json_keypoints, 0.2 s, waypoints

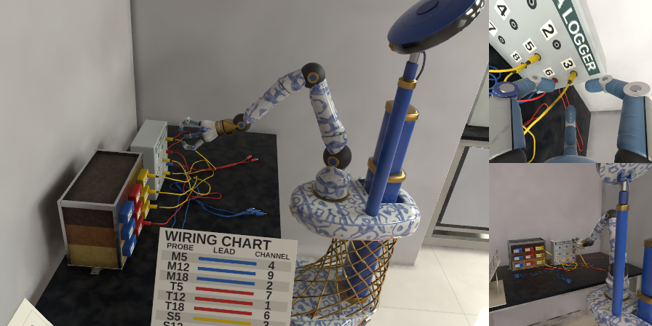R 667 -156 186, 92 -18 -34, 0 -87 48, 49, tips 0 -33 134, 28 16 134, -28 16 134. Base. Camera 710 1411 990, -17 -85 -50, -99 15 7
{"arm": {"points": [556.1, -134.5, 226.5, 666.9, -126.0, 169.2, 667.2, -186.7, 202.9], "thumb": [0.0, -33.2, 133.8], "index": [28.0, 16.4, 133.8], "middle": [-28.1, 16.3, 133.7]}, "base": [0.0, 0.0, 0.000]}

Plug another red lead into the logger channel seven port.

{"arm": {"points": [553.9, -133.9, 227.7, 664.5, -125.3, 170.3, 664.9, -186.1, 203.9], "thumb": [0.0, -33.2, 134.1], "index": [27.6, 15.9, 133.2], "middle": [-28.1, 16.7, 134.1]}, "base": [0.2, 0.0, 0.000]}
